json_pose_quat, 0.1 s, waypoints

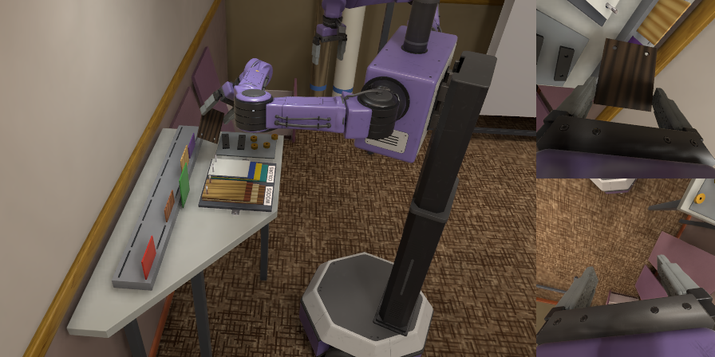R 383 -291 256, 0 0 -100, 62 79 0, 94. L 611 120 166, 61 27 -74, 41 69 60, 88. Base. Camera -114 1199 935, 34 -70 -63, -89 -45 2
{"right": {"position": [0.383, -0.291, 0.256], "rotation": [0.000, -0.326, -0.945, -0.003], "gripper": 0.094}, "left": {"position": [0.611, 0.120, 0.166], "rotation": [0.262, 0.308, 0.880, 0.248], "gripper": 0.088}, "base": [0.000, 0.000, 0.000]}

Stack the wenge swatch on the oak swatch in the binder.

{"right": {"position": [0.383, -0.291, 0.257], "rotation": [0.001, -0.322, -0.947, -0.001]}, "left": {"position": [0.521, 0.209, 0.126], "rotation": [0.093, 0.724, 0.603, 0.322], "gripper": 0.080}}
